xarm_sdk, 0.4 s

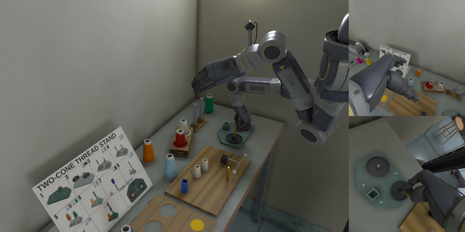R 471 -218 72, 37 9 -93, -89 -24 -38, 0, tips 6 60 114, 21 41 121, 9 61 128, -10 43 56, -22 42 51. L 452 118 452, 44 -41 -80, -73 -69 -4, 96, tips 15 12 123, 21 -106 124, 4 -106 125, -13 -107 122, -28 -104 102. Base. Camera 78 919 865, 47 -71 -53, -84 -54 -2
right.set_servo_cartesian([471.3, -218.5, 71.9, -157.7, -0.3, -75.0])
right.set_gripper_position(0)
right.move_thumb(5.7, 60.2, 114.0)
right.move_index(21.1, 41.4, 120.5)
right.move_middle(9.0, 61.0, 128.1)
right.move_ring(-9.7, 42.8, 56.3)
right.move_little(-21.9, 41.7, 51.1)
left.set_servo_cartesian([451.8, 118.3, 452.4, -176.9, -36.9, -48.5])
left.set_gripper_position(850)
left.move_thumb(15.0, 12.0, 123.1)
left.move_index(21.1, -105.6, 124.2)
left.move_middle(4.0, -106.2, 125.3)
left.move_ring(-12.6, -106.9, 121.5)
left.move_little(-28.2, -104.4, 102.2)
base.move(0.0, 0.0, 0.0)

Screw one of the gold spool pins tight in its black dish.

right.set_servo_cartesian([469.4, -215.0, 70.5, -157.8, 0.0, -74.8])
right.set_gripper_position(371)
right.move_thumb(13.8, 12.7, 124.0)
right.move_index(24.0, 73.5, 125.4)
right.move_middle(6.4, 73.2, 125.5)
right.move_ring(-9.6, 40.4, 65.5)
right.move_little(-20.7, 39.2, 58.6)
left.set_servo_cartesian([450.4, 119.0, 452.9, -177.0, -36.9, -48.5])
base.move(-0.4, 0.2, 0.0)
